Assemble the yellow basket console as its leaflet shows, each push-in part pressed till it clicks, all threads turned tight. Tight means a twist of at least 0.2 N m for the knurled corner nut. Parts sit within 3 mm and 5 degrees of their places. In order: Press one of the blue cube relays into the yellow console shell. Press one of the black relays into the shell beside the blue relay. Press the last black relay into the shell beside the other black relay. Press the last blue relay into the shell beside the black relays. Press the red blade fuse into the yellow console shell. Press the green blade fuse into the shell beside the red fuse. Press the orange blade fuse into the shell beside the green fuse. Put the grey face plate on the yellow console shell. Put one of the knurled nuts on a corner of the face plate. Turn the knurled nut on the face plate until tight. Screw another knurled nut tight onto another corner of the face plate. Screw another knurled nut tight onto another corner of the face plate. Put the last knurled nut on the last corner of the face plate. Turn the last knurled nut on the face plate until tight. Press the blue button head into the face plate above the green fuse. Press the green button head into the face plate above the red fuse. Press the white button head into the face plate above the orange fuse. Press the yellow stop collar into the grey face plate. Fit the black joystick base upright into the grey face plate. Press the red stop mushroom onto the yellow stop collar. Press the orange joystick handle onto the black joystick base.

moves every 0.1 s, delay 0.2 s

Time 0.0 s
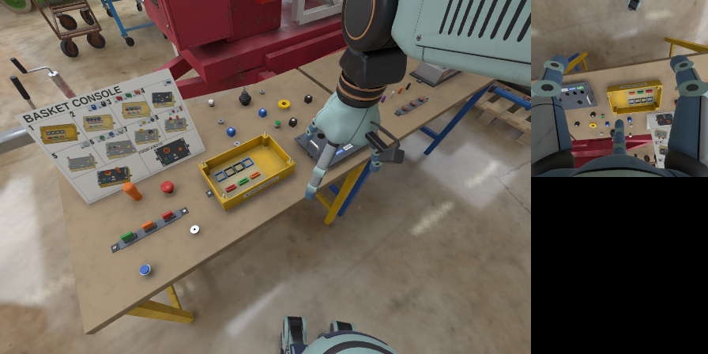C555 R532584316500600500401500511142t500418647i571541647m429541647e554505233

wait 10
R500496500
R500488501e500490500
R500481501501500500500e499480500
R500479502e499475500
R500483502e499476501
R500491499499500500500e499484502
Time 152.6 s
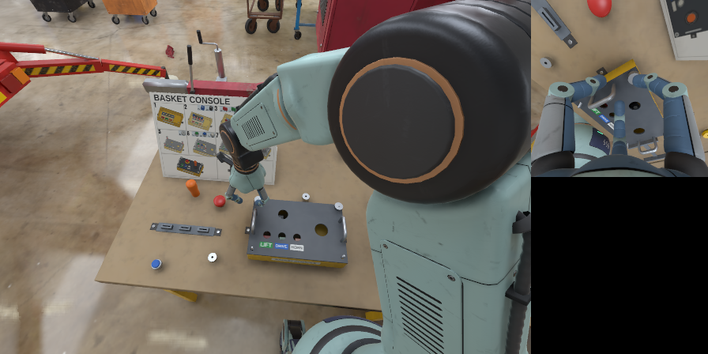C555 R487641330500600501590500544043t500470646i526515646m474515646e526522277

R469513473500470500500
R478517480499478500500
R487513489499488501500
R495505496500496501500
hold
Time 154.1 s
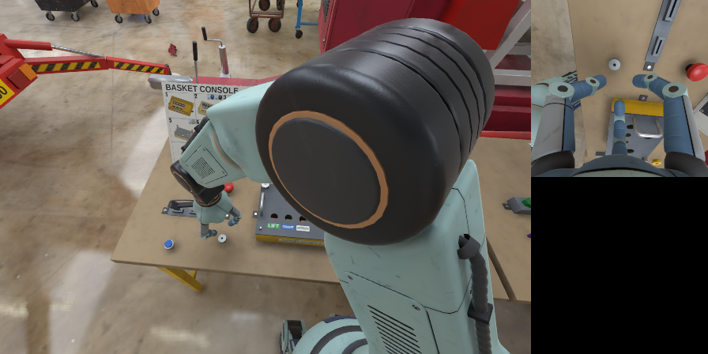C555 R468647314500600501546499589044t500470646i526515646m474515646e515524275

hold
hold
hold
hold
hold
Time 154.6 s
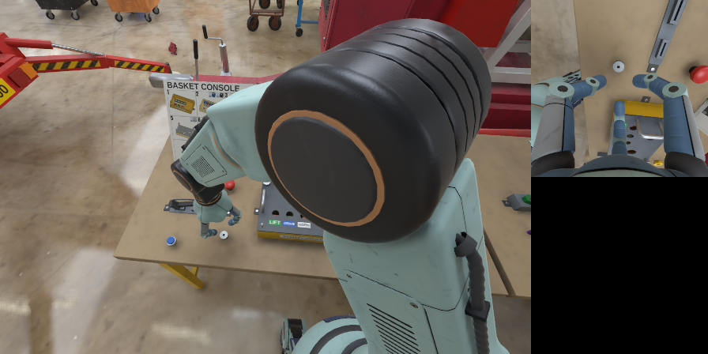C556 R468648314500600500546500589044t500470646i526515646m474515646e515524274

hold
hold
R500513499
R500526500
R499530501
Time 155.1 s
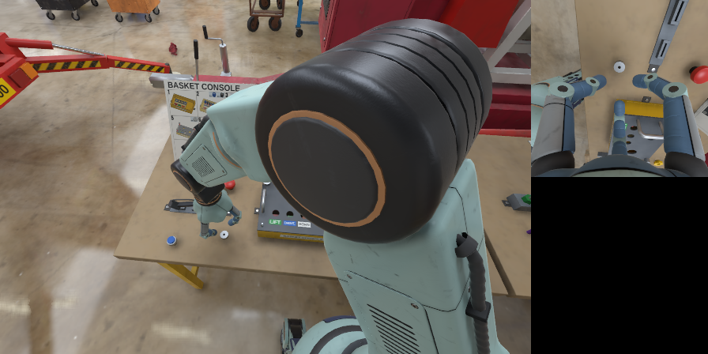C555 R468648314500600500546500589044t500470646i526515646m474515646e515524274

R499525500
R500515499
R501505499
hold
R500500500
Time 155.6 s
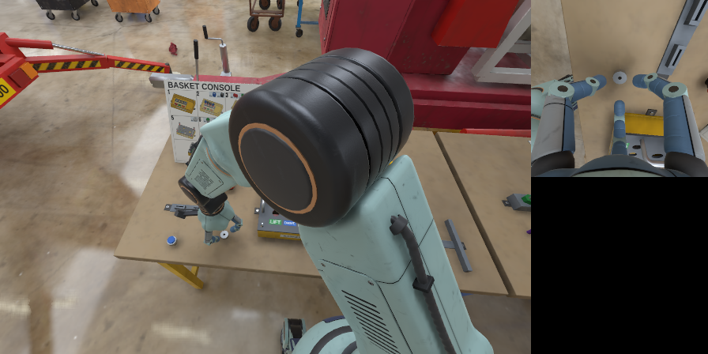C555 R468660314500600500546500589044t500470646i526515646m474515646e510531279

R500502500
R499511500500499500500
R499521500
R499524501
R500520501
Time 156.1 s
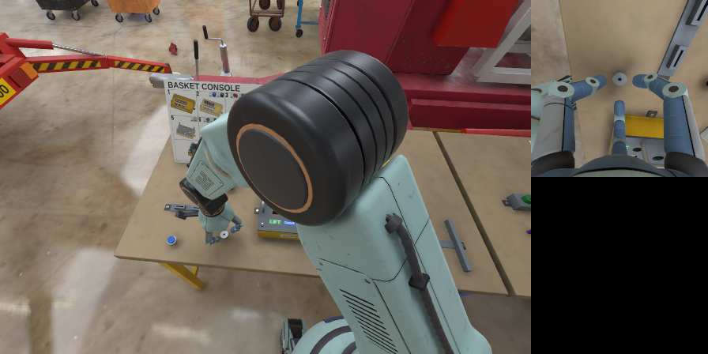C555 R468663314500600500545500589044t500470646i526515646m474515646e509532280

R500511500
hold
hold
Rt500504500i496498500m504498500
hold
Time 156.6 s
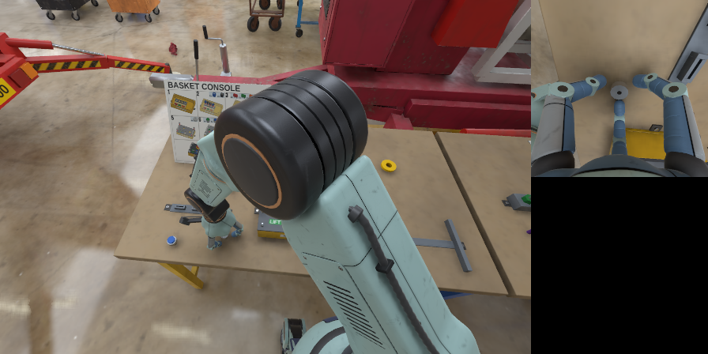C555 R467671314500600500545500589043t500470646i526515646m474515646e505537283

Rt500504500m504498500
Rt500504500i496498500m504498500
Rt500504500i496498500m504498500
Rt500504500i496498500m504498500
Rt500504500i496498500m504498500
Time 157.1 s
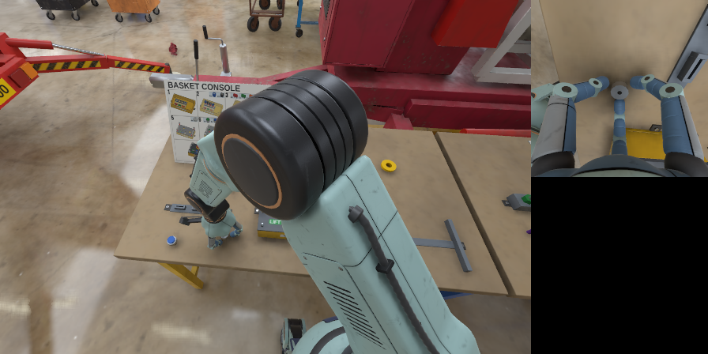C555 R467671314500600500545500589034t500475646i522513646m478513646e505537283

Rt500504500i496498500m504497500
Rt500504500i496498500m504497500
Rt500504500i496497500m502499500
Rt500502499i497498498m504498498
Rt500508496i490494494m511494494
Rt500513493i483490490m517490490
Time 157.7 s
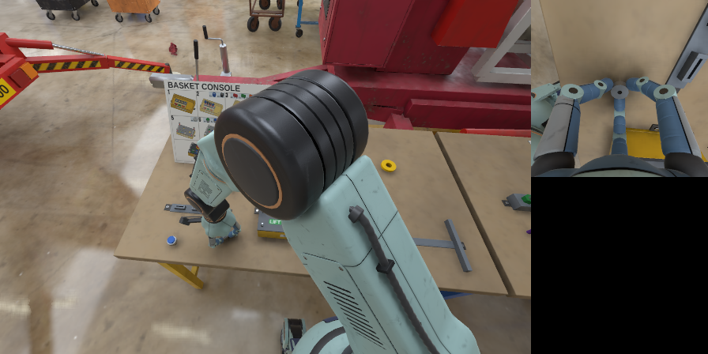C555 R467671314500600500545500589022t500481647i516510647m483510647e505537283

Rt500514493i482489489m518489489
hold
hold
R501485500m517491491
R504470501500498500500
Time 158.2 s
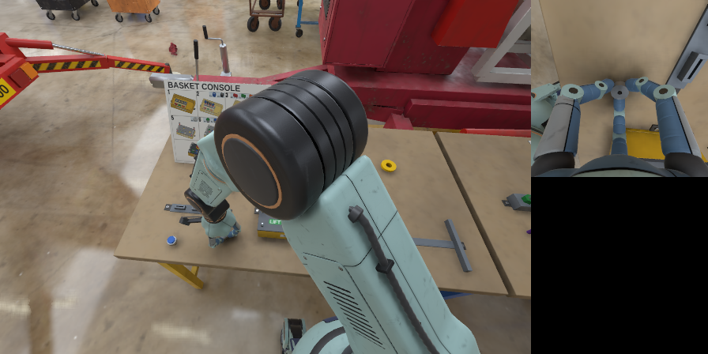C555 R467671314500600500545500589019t500483646i515509646m485508646e505537283

R511468501500488500500
R518473501500477500500
R523476502500471500500
R528478502499468500500
R532480502499467500500
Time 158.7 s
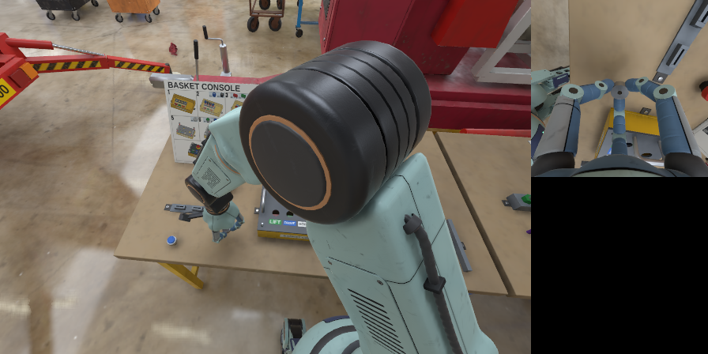C555 R472658315500600500528500596019t500483646i515509646m485508646e513528278

R534482503500466500500
R534486503500468500500
R532491503499471500500
R526498503499477499500
R519505502500485499500
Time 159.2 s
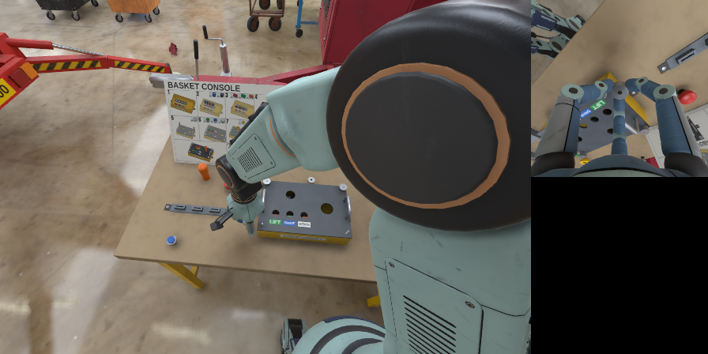C555 R489648316499600499467500594019t500483646i515509646m485508646e526519273

R509505501500493500500
Rm518492491
R500500499500500499500
hold
hold
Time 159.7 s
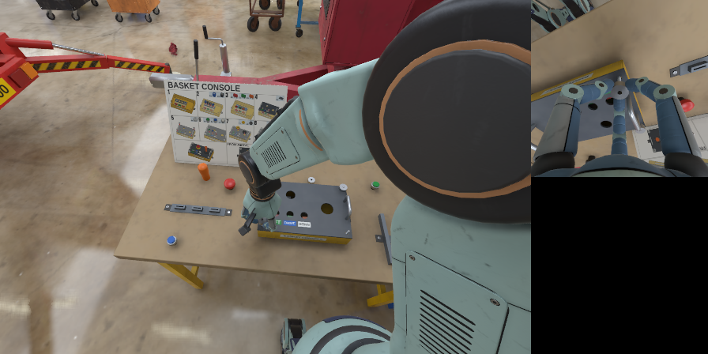C555 R498648316499600498445501584019t500483646i515509646m485508646e530518273

R501504501
R501508501
R500510500
R500509500
R500505500
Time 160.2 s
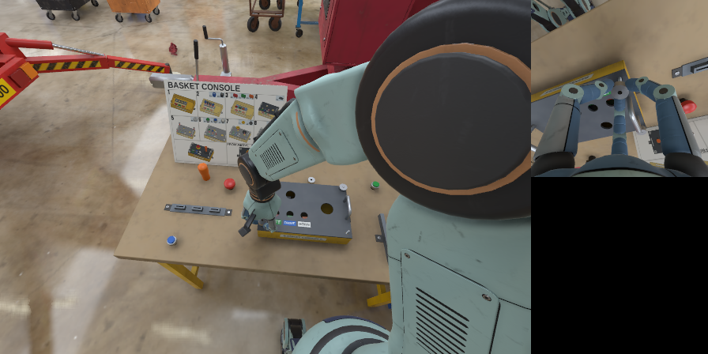C555 R498650316500600498445501584019t500483646i516509646m485509646e529519274

hold
hold
R500502500
R500504500501500500500
R500504500
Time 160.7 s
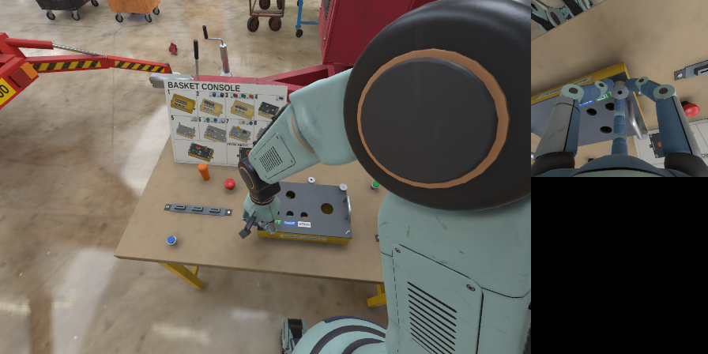C555 R498653316500600499445501584019t500483646i516509646m485509646e528520276

R499504499501500500500
hold
R500501500
hold
hold
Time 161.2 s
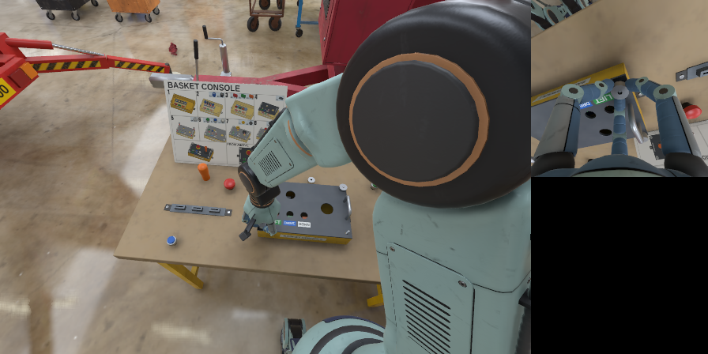C555 R498655316500600500445500584019t500483646i515509646m485509646e528521277

R500500500500518500500
R500500500500537500500
R500499500500543500500i481491490m517491490
R500500500500541500500t500510496i486493493m513493493
R500500500500525500500t500503499i495498498m505497498
Rt500499500i501500500m499501500
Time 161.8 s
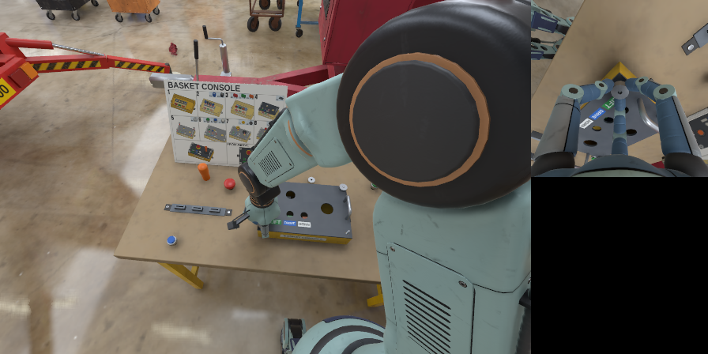C555 R498655316500600500494500600019t500483646i516509646m486509646e528521277

R500500500500501500500t500497500i502501500m497502500
Rt500497500i502502500
Rm498501500
hold
Rt500499500i501501500m498501500
R501500501t500499500m498501500
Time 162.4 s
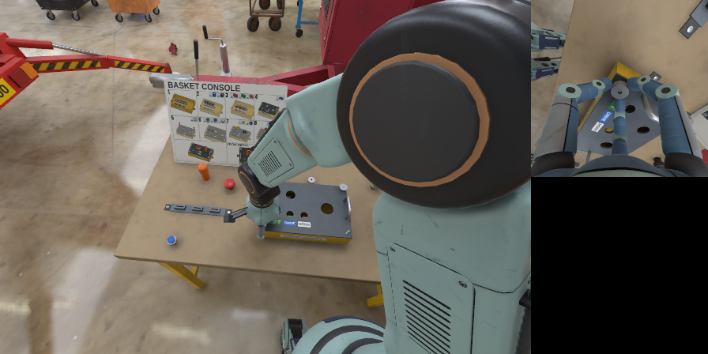C555 R498655316500600500508500600027t500478646i519511646m482511646e528521277

R508500505t500499500i501501500
R514500508t500499500
R503500508m499500500
R488500506
R477500504
R475500503t500505499
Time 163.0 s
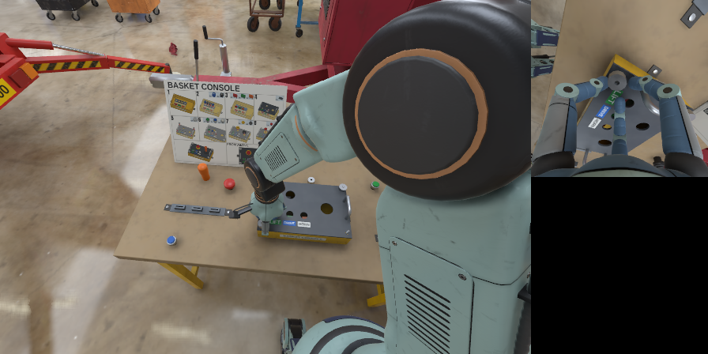C555 R500655319500600500508500600032t500474647i520512646m480512646e529521278

R488500493t500507498
R504500481t500503499
R511499470
R512500467t500499500m500496500
R512500490m503488498
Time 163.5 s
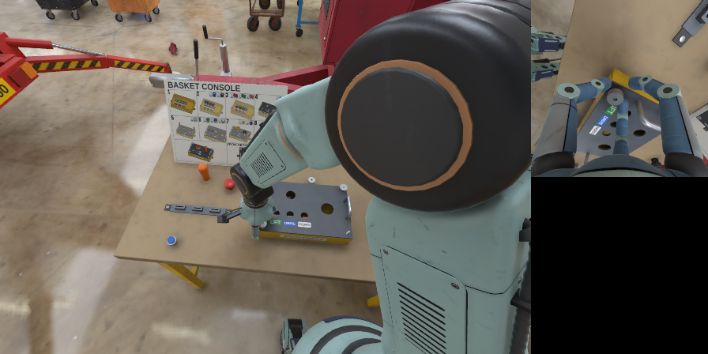C556 R495655315500600501508499600034t500478646i520512646m480521647e526521276

R513500520
R515501530m500498499
R513501525i498503500
R500500514i491504499m500500501
R483500506i494502499m500500501
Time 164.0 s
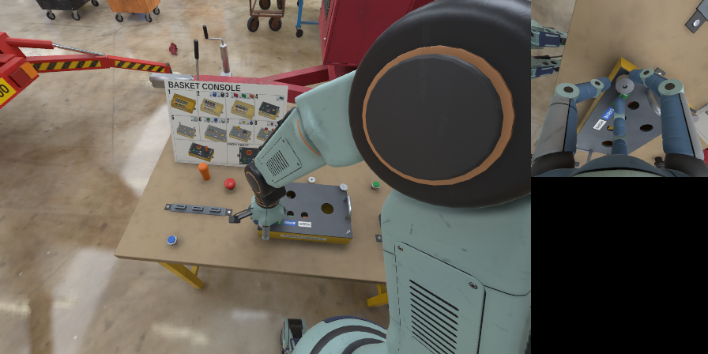C555 R502655317500600500508500600034t500477646i528509648m480511646e530520276

R474500502i497502500
R473500502i499501500
R488501494t500506499
R504500481
R511499469
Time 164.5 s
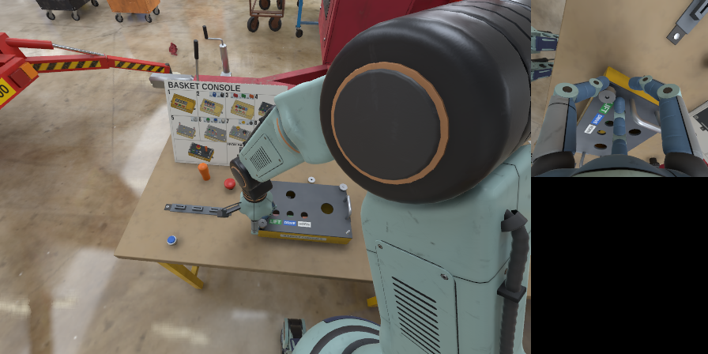C555 R494655319500600500508500600031t500476646i520512647m480511647e526523278

R512500467t500499500m500496499
R512500491t500499500m503488497
R514500520
R516501530m500498500
R512500525i497503500
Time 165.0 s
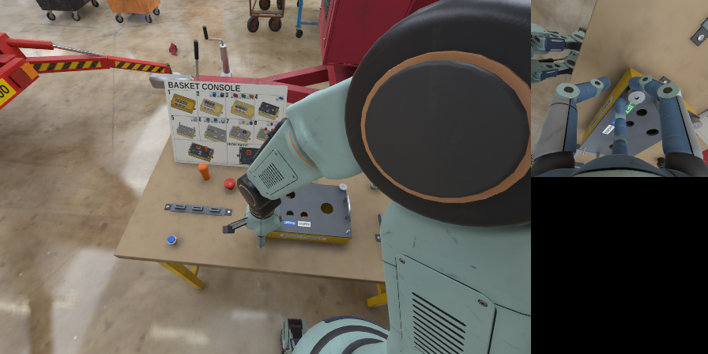C555 R499655311500600501508499600031t500476647i521511647m480513646e528519274

R499500514i490505499
R483500506i494502499
R474500502i498501500
R474500502t500504499
R488501494t500507498
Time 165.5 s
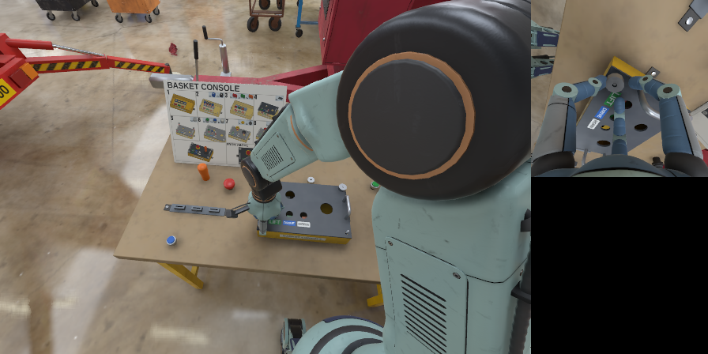C555 R498655319500600499508501600034t500471648i520512647m480512647e528522279

R504500481t500503499
R511499469t500501500
R512500467t500499500m500496499
R512500491m503488498
R514500520
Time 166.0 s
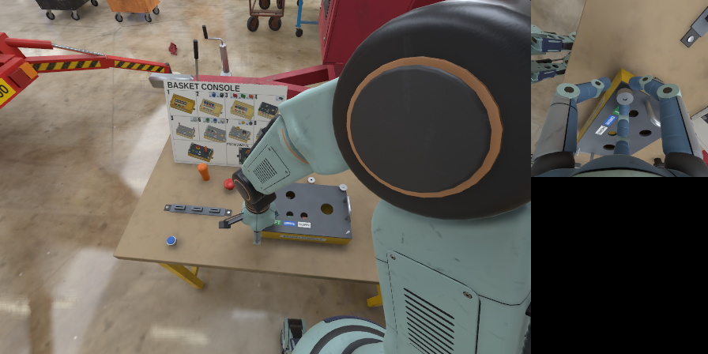C556 R496655311500600500508500600035t500477646i520512647m476519648e526520274

R516501530m500498500
R513500526i497502499
R499500515i490506498
R483500505
R474501502i498501500
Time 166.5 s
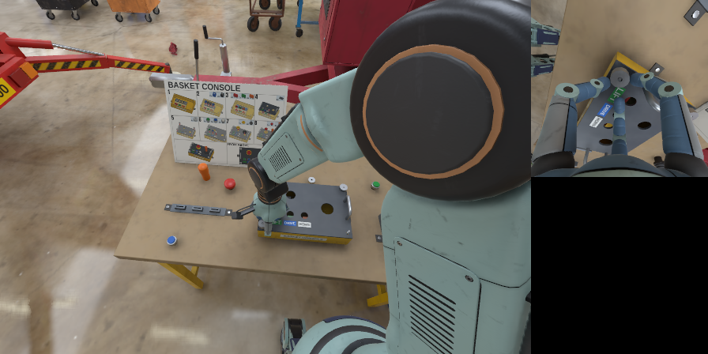C555 R503655319500600500508500600032t500476646i523511647m480511647e530521277

R473500502
R488500493t500507499
R504500481t500503500
R511500470t500501500
R512500467t500499500m500496500
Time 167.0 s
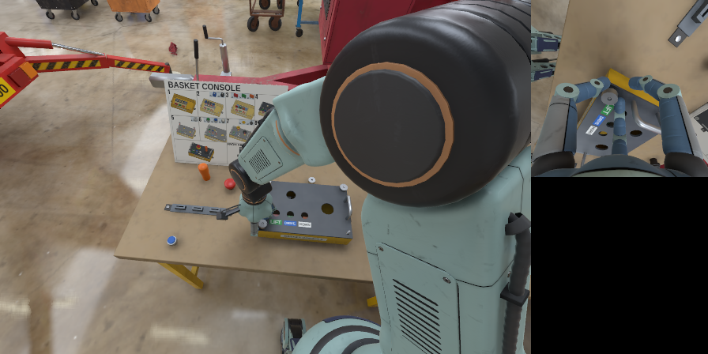C556 R494655317500600500508500600031t500477647i520512647m480514647e526522277

R513500490m503487498
R514500520
R515501529m500498499
R512500526i498503500
R500500515i491504499m500501500
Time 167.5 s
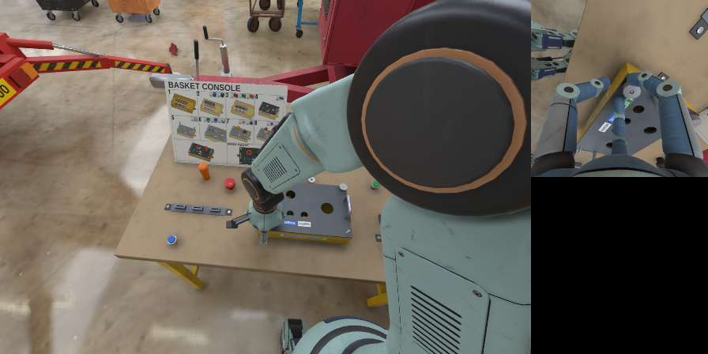C555 R501655314500600500508500600033t500476647i527505647m480511646e529519275

R484500506i493502499
R474500502i497502500
R473500502t500504499i499501500
R488501493t500507498
R504500481t500503499
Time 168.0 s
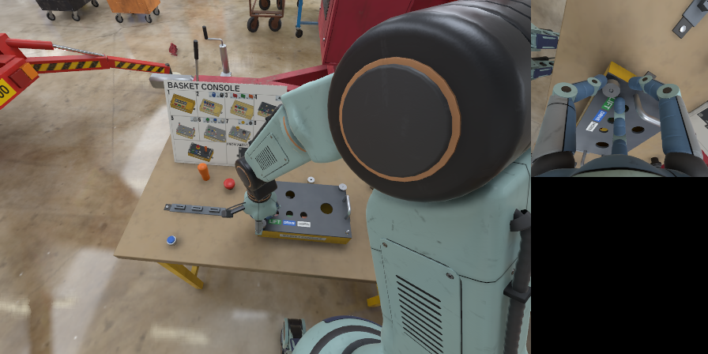C555 R495655320500600500508500600033t500472648i520512647m480512646e527522279

R510499470
R512500467t500499500m500496500
R513501490m503487499
R514500519m502494499
R516500530m500497500
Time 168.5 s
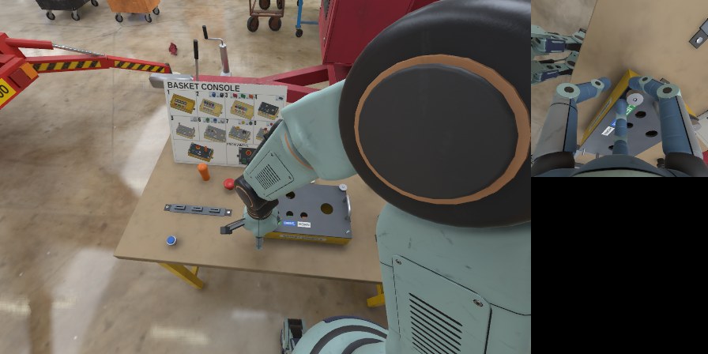C555 R497655309500600501508499600032t500477646i520512647m479515647e527519274

R512500526i498503500
R500501515i491505499m500501500
R483501506i492503498
R474500502i497502499
R473500502t500504499
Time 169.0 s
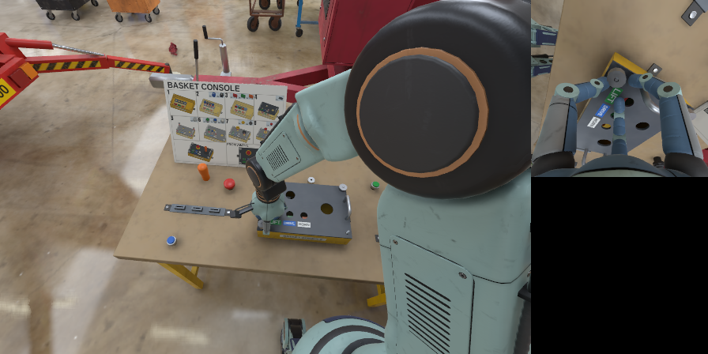C555 R501655319500600499508501600032t500475647i522510647m480511647e529521278

R488500493t500507499
R504500481t500503500i501500501
R511499470
R512500467t500499500m500496499
R513500490m504489498
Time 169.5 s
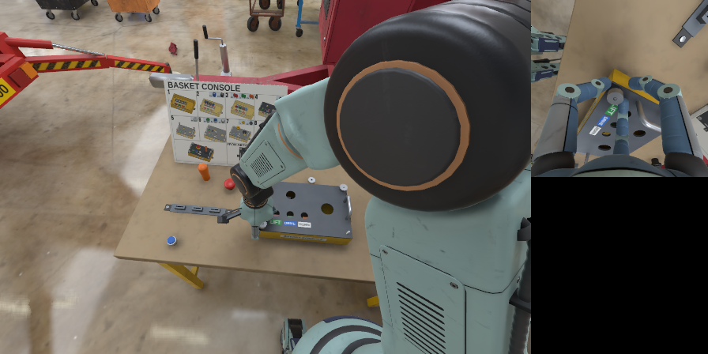C556 R495655315500600501508499600034t500477647i520512647m480522648e526521276

R513500520m502494499
R513501529m500497500
R510500523i497502499
R507500512i491505498
Ri493502498
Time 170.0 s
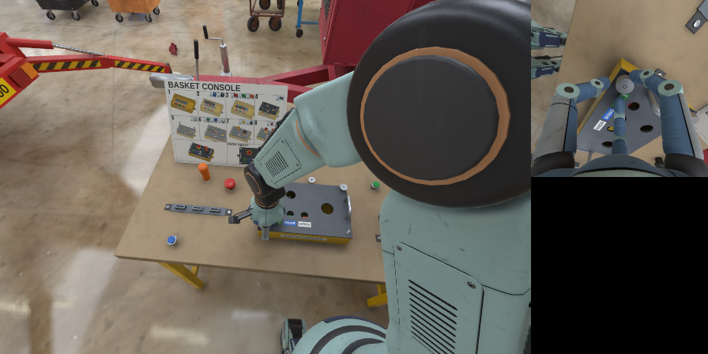C555 R502655317500600500508500600035t500476647i528509648m480511647e529520276

Ri498501500
hold
R499500501
R492500502
R483500503
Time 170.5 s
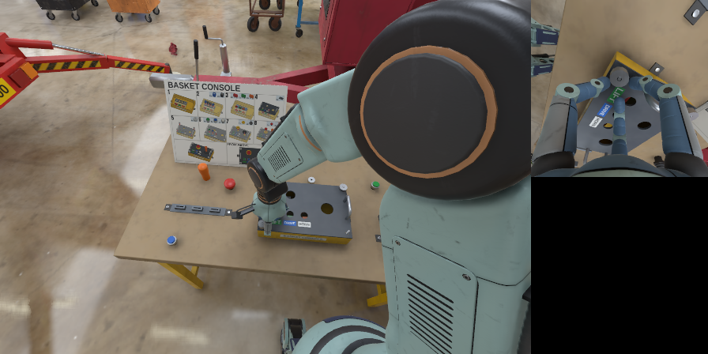C555 R503655319500600500508500600031t500476647i520512647m480511647e530521278

R476500504
R475500503t500504499
R488501493t500507498
R504500481t500504499
R511499470t500501500
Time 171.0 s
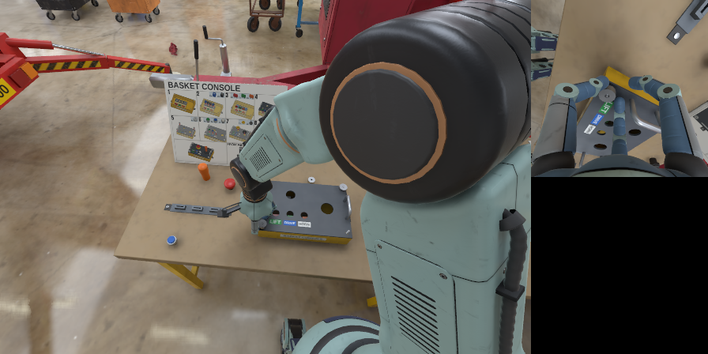C555 R494655319500600500508500600031t500475647i520512647m480511647e526523278

R512500466t500499500m500496499
R513500489m502487498
R514500520
R515501530m500498500
R512500526i498503500
